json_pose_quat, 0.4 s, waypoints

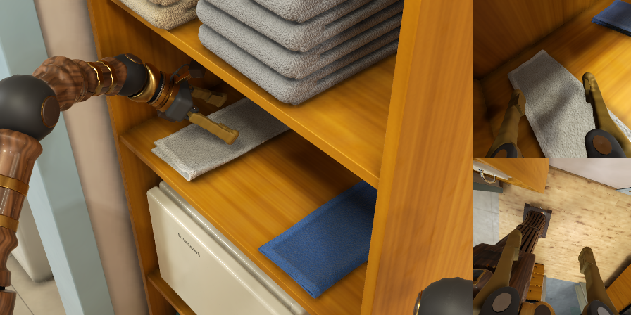R 388 -194 1400, 0 0 -100, 0 -100 0, 100. L 639 467 1295, 70 -39 -60, -48 -88 2, 100. Camera 27 -363 2137, 45 58 -68, 77 -63 -4
{"right": {"position": [0.388, -0.194, 1.400], "rotation": [0.001, 1.000, 0.000, 0.000], "gripper": 0.100}, "left": {"position": [0.639, 0.467, 1.295], "rotation": [0.117, 0.867, -0.216, 0.434], "gripper": 0.100}}

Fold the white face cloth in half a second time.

{"right": {"position": [0.388, -0.195, 1.400]}, "left": {"position": [0.644, 0.469, 1.262], "rotation": [0.127, 0.858, -0.231, 0.441]}}
